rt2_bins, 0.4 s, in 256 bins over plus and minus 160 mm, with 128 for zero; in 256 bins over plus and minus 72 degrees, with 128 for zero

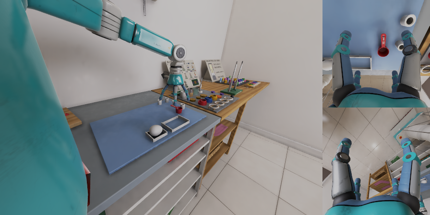R 412 -388 346, 0 0 -100, 1 100 0, 126, tips 0 -73 123, 72 0 123, 0 72 123, -72 0 123. L 536 436 94, 0 -1 -100, 70 72 -1, 126, tips 0 73 123, 73 0 123, 0 -73 123, -73 0 123. Base. Head 50 25. Camera 136 70 292, 58 69 -42, 76 -64 0

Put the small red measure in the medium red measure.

0 128 128 128 128 128 128 0 128 128 128 128 128 128 128 128 128 128 128 128 143 117 127 128 128 132 1 128 128 128 128 128 128 128 128 128 128 128 128 128 128 128 128 128
